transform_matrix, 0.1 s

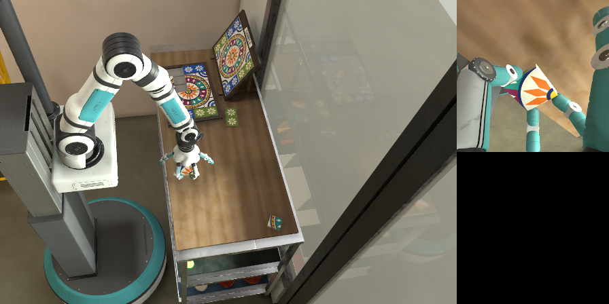R 416 9 97, 0 -6 -100, -13 -99 6, 54, tips 0 -35 146, 99 -32 140, 21 29 146, -21 29 146, -99 -33 139. Base. Camera 302 -840 1539, 17 53 -83, 98 -18 9
matrix: 0.991 -0.130 -0.004 0.416 -0.130 -0.990 -0.057 0.009 0.003 0.057 -0.998 0.097; gripper: 0.054; thumb: 0.000 -0.035 0.146; index: 0.099 -0.032 0.140; middle: 0.021 0.029 0.146; ring: -0.021 0.029 0.146; little: -0.099 -0.033 0.139
base: 0.000 0.000 0.000

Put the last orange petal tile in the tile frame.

matrix: 0.995 -0.104 -0.005 0.422 -0.104 -0.992 -0.066 0.076 0.002 0.066 -0.998 0.099; gripper: 0.039; thumb: 0.000 -0.032 0.145; index: 0.100 -0.032 0.140; middle: 0.020 0.028 0.145; ring: -0.019 0.026 0.146
